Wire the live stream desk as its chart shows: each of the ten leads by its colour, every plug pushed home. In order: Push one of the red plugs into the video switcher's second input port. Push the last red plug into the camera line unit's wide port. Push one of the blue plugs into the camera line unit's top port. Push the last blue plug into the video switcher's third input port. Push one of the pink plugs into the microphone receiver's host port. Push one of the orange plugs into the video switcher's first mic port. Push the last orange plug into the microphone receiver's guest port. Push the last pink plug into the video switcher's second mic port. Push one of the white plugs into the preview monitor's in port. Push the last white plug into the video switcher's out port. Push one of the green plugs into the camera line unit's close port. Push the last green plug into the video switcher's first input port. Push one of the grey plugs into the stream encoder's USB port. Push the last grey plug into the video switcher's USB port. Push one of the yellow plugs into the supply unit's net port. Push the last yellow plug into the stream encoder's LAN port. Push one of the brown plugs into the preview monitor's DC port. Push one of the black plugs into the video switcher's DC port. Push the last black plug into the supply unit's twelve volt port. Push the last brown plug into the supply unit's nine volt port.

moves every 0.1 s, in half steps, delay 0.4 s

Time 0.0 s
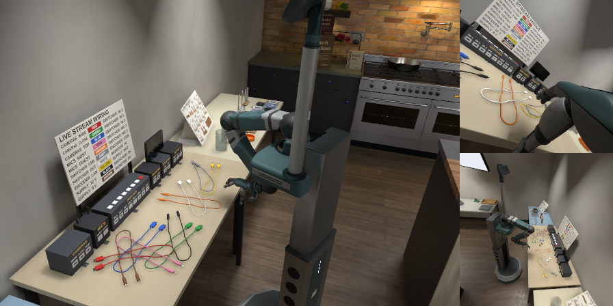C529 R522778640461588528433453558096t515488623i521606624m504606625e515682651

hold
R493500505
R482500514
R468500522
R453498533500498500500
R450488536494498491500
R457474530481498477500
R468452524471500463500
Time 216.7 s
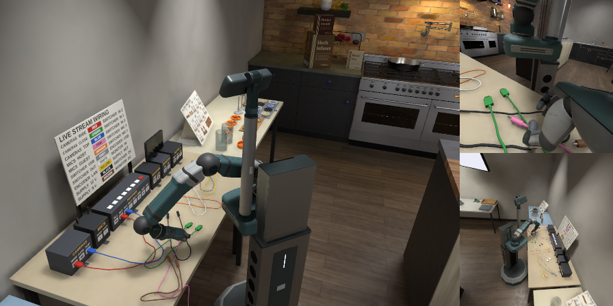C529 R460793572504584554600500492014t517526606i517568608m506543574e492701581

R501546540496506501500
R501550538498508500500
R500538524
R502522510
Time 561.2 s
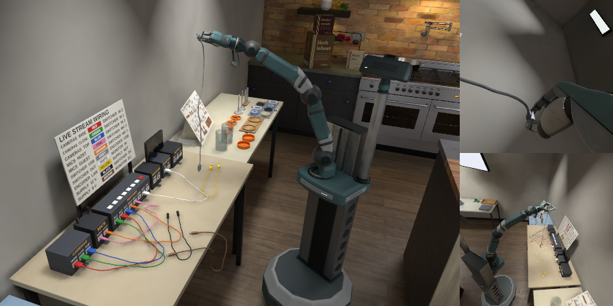C529 R478596686418508556449444435003t515534624i519560625m507545562e609655673

hold
Ri504477490
hold
hold
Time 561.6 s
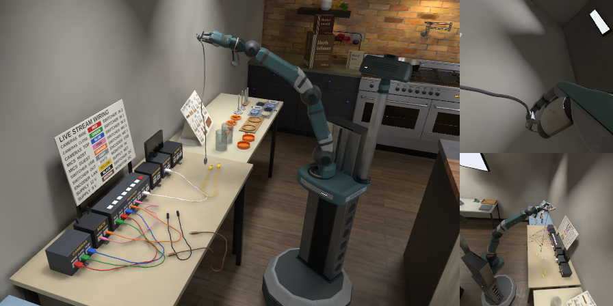C529 R478596686418508556449444435003t515534624i519560625m507545562e609655673

Ri500475489
hold
hold
hold
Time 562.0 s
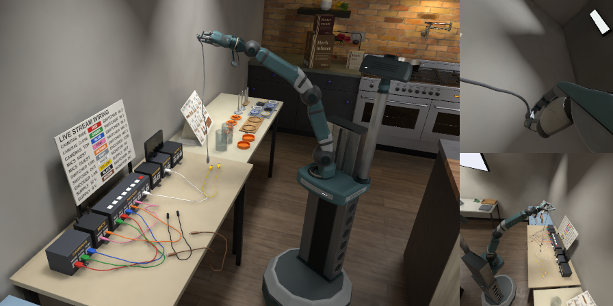C529 R478596686418508556449444435003t518534624i520560625m507545562e609655673

hold
hold
hold
Rt506524490
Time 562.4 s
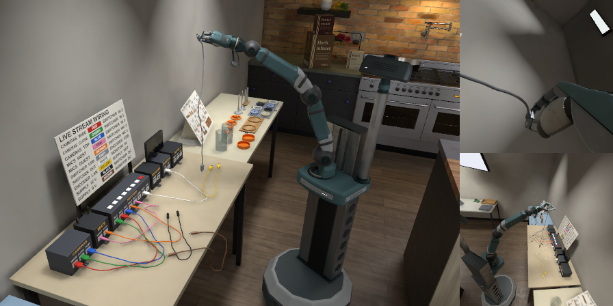C529 R478596686418508556449444435003t517534624i519560625m507545562e609655673

hold
hold
hold
hold
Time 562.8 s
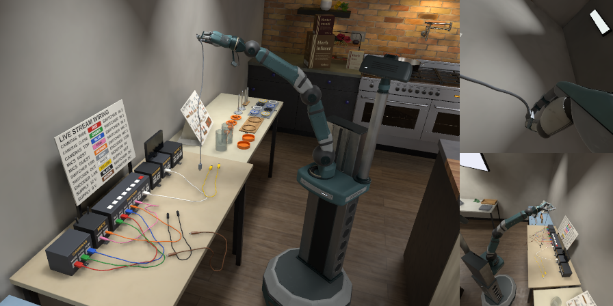C529 R478596686418508556449444435003t517534624i519560625m507545562e609655673

hold
Rt502525490i502476489
hold
hold
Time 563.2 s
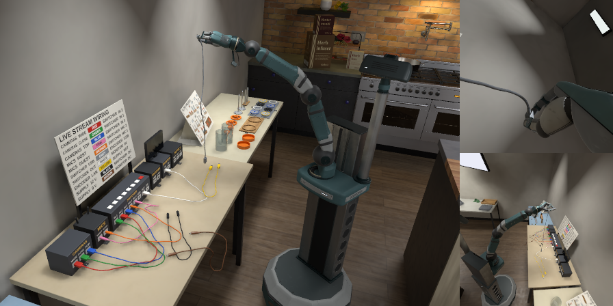C529 R478596686418508556449444435003t520534624i519560625m507545562e609655673

Rt500524490i504477490
hold
hold
Rt499524490i500475488
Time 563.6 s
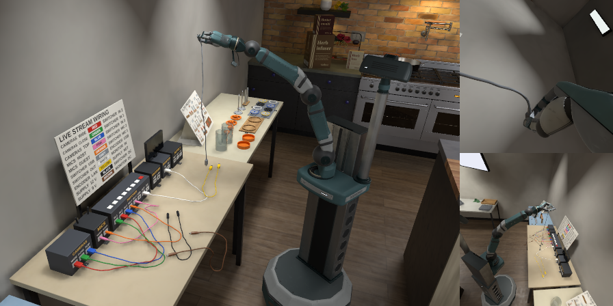C529 R478596686418508556449444435003t521534624i516559625m507545562e609655673

hold
Rt504524490
hold
hold
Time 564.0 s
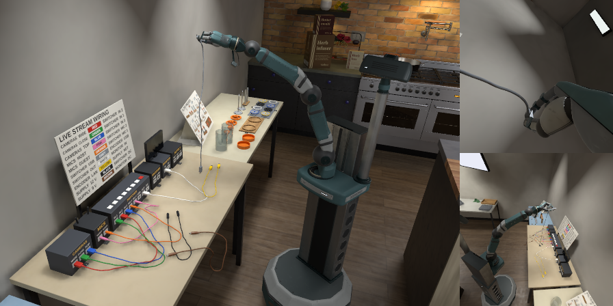C529 R478596686418508556449444435003t519534624i522560626m507545562e609655673

hold
hold
hold
hold
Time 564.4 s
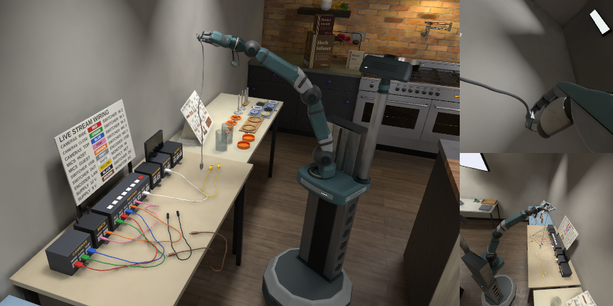C529 R478596686418508556449444435003t517534624i519560625m507545562e609655673

hold
hold
hold
R498500500
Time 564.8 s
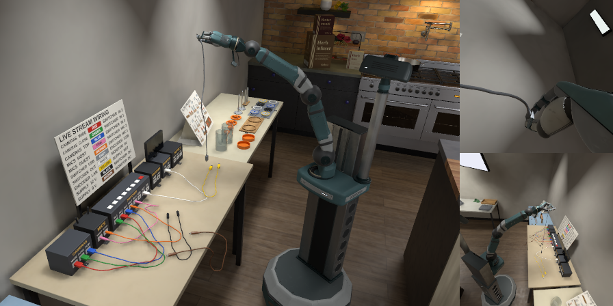C529 R478596686418508556449444435003t517534624i519560625m507545562e609655673

R485510505
R466524513502502500500
R444540525504504499500
R429552536504506501500
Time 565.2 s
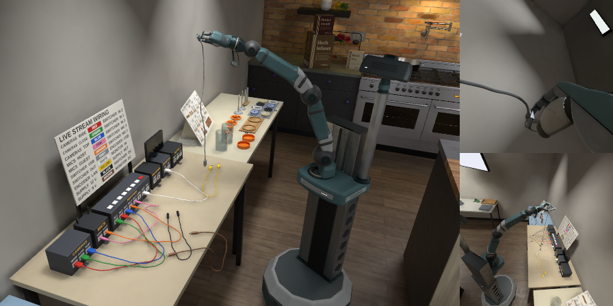C529 R478596686418508556449444435003t517534624i519560625m507545562e609655673

R427558546504508501500
R433556557504510499500
R445556567504510497500
R457556575503512495500t505524490
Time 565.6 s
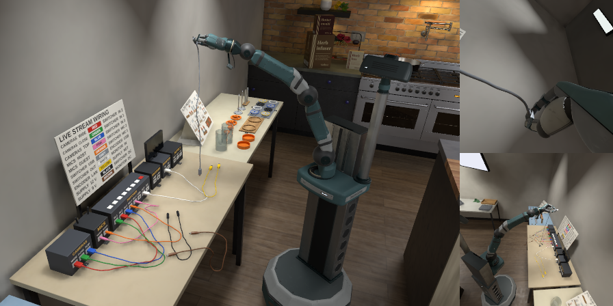C529 R471600689419508558448445435003t517534624i519560625m507545562e604657674

R474556580505512493500
R487556584504514489500
R506554584501514484500
R521554581498514478500
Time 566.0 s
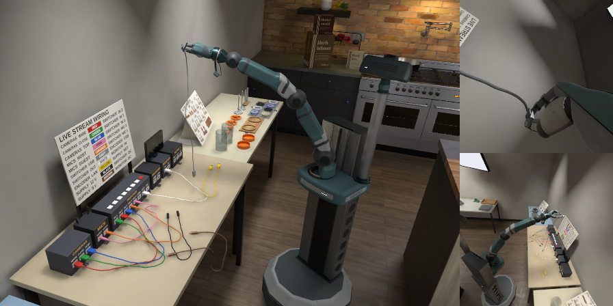C529 R457613701423507563443447437003t518534624i519560625m507545562e592663678

R541554576497514474500
R551556568497512472500
R562556558494512471500
R568558548494510469500
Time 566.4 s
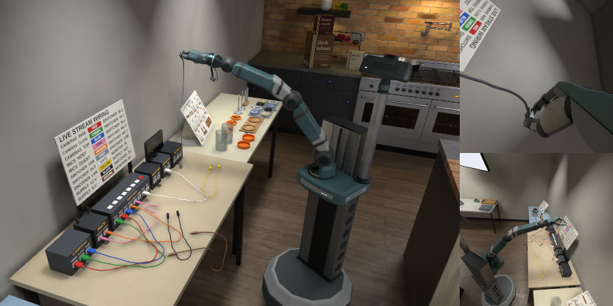C529 R454625719430512571433454442003t520534624i519559625m507545562e590665682

R574560537494510471500
R576562526495508472500
R579564518495506474500t501524490
R579564508496506478500
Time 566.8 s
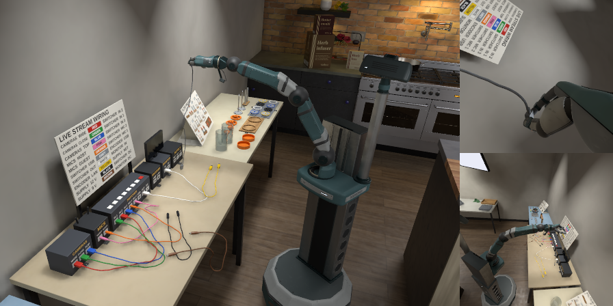C529 R465638733441526576420467449003t520534624i519559625m507545562e598660684

R579568499494504481500
R575570490496502480500
R570572483496500480500
R565574476497500482500
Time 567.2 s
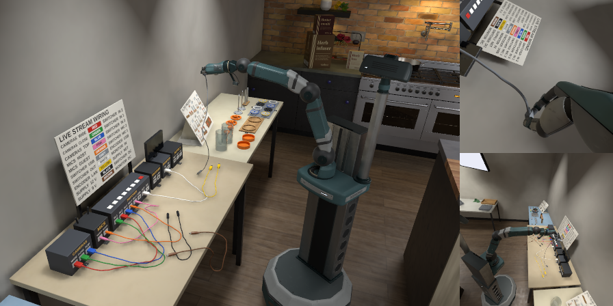C529 R481652739452539578413482455003t520534624i519559625m507545562e612654682

R561574468497498482500
R558574461497496482500
R550574452497494482500
R543576445497490482500t500524490
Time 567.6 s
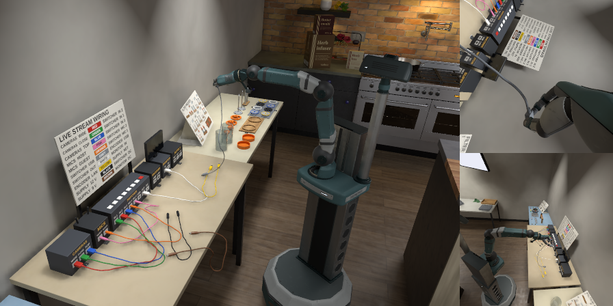C529 R498668737459547578410493456003t520534624i519559625m507545562e626651676

R536576440497488484500
R529576436497486484500
R522574433499484482500
R515576430499484482500
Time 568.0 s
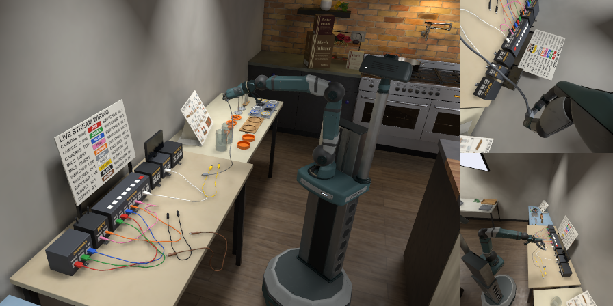C529 R510684728462553576412503453003t520534624i519559625m507545562e637650672

R507576428497482484500
R500576425499482484500
R496576425499480482500
R490576425499480484500
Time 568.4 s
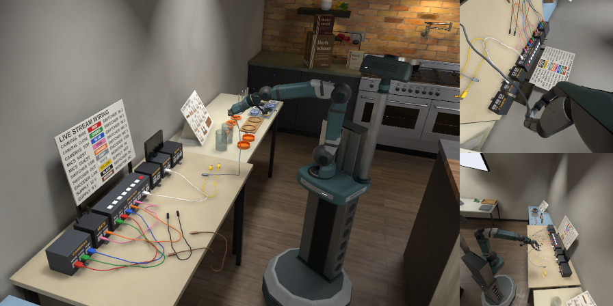C529 R517701715461558572418513445003t519534624i519560625m507545562e643650670

R484576426501480486500
R478576427501480486500
R472574428502480487500
R467576431502482489500
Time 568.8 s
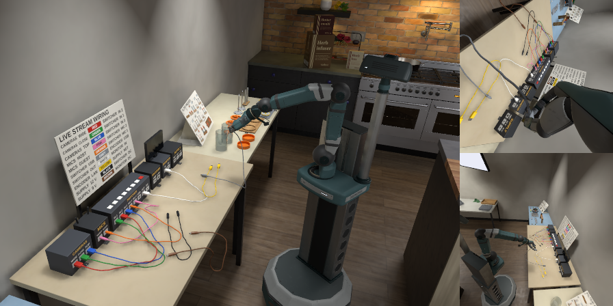C529 R518718699459563566428522434003t519534624i519560625m507545562e641650671

R460576436502484491500
R454576441501484496500
R449578446502486500500
R444576451502488500500
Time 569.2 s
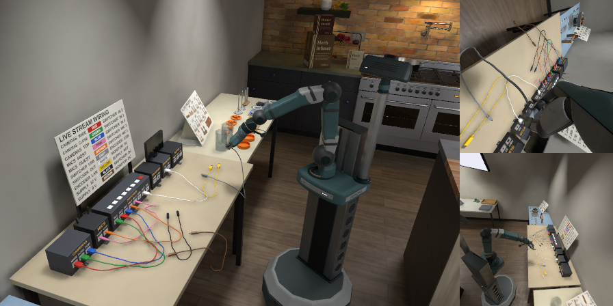C529 R513734685456567561441530425003t519534624i519560625m507545562e630650672

R437576459502490500500
R435576465502490502500
R432576474502492502500
R431576480502494502500
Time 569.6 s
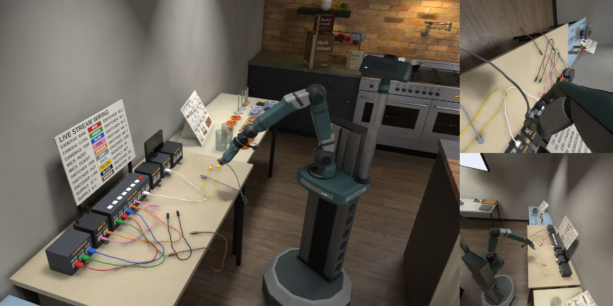C529 R504751673453567557452534419003t519534624i519560625m507545562e612654671

R429578489502496502500
R428576495502498502500
R431574503
R436572508502500502500
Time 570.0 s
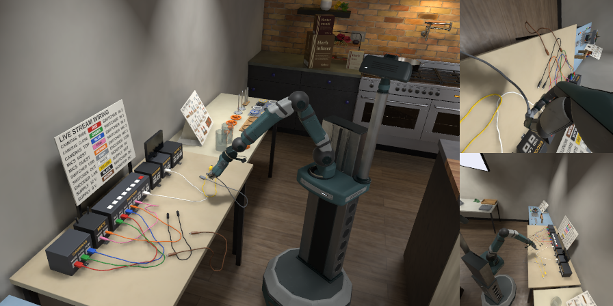C529 R490768666450567555457536417003t519534624i519560625m507545562e592663668

R447568510
R459562510
R471548507500502502500
R481532506
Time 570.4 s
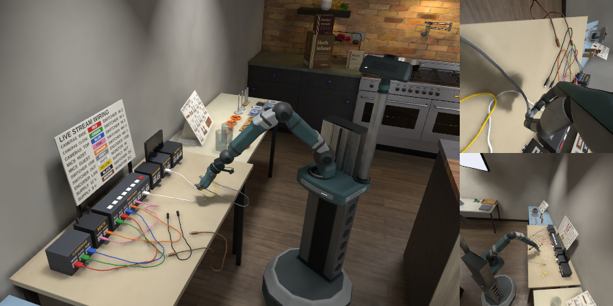C529 R475785665449566555459538417003t519534624i519560625m507545562e575677666

R491516504
R496504501
Rt500524490
R500500500
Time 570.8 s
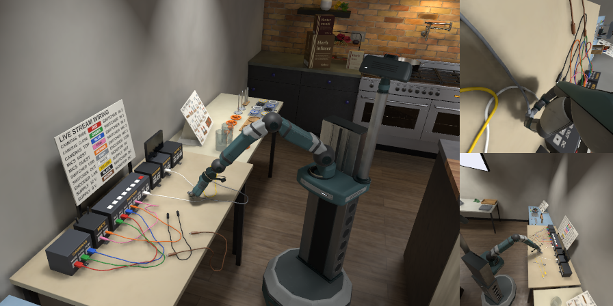C529 R466798667449565556458538418003t519534624i519560625m507545562e565690666

R500498500
R500488500
R501478494
R505472473496500503500
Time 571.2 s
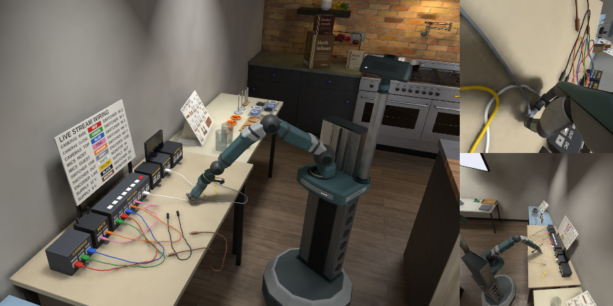C529 R464800668449565556458538418003t519534624i519560625m507545562e564692667

R510472445493498505500
R515482416489496508500
R517496397485496509500
R517516405487496508500t505524490i502475488
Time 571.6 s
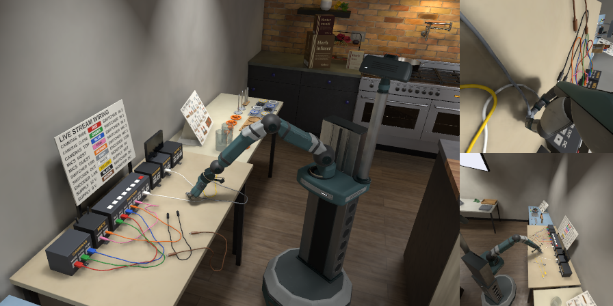C529 R464798667449565556458538418003t516534624i519560625m507545562e565690666

R513528428489496506500
R508532458
R503526481
R501516494t502524490i504476489
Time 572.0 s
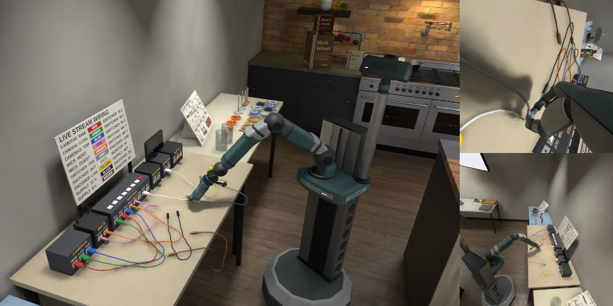C529 R467794651444566550458529414003t516534624i519560625m507545562e568687660

hold
hold
R502500500500500500500
hold
